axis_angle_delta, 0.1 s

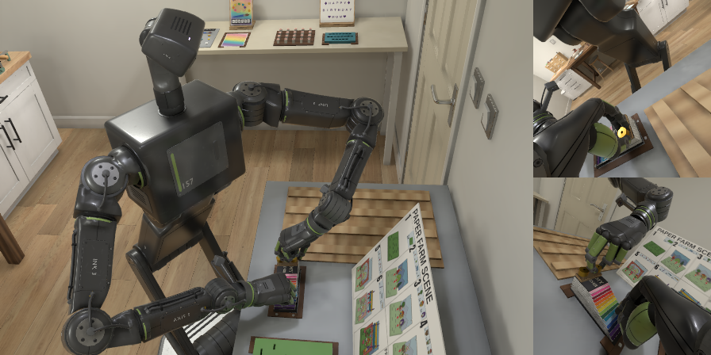R 330 32 42, -2 40 -92, 41 84 36, 0, tips 21 44 80, 17 48 125, 6 44 74, -10 40 66, -22 38 60. L 280 131 72, 1 0 -100, 75 66 1, 12, tips 15 -37 124, 23 -62 125, 6 -66 124, -10 -41 58, -22 -40 53. Base. Camera 914 -488 1069, -59 51 -63, 69 72 -7

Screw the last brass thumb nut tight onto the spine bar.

right thumb: 0.0 0.0 0.0; index: 0.0 0.0 0.0; middle: 0.0 0.0 0.0; ring: 0.0 0.0 0.0; little: 0.0 0.0 0.0
left position: 0.0 0.0 0.1; rotation: 0.61 -0.53 -0.59 0.1; gripper: 0.0; thumb: 0.0 -0.4 -0.1; index: 0.0 0.2 -0.1; middle: 0.0 0.2 -0.1; ring: 0.0 -0.1 -0.1; little: 0.0 0.0 0.0
base: 0.0 0.0 0.0
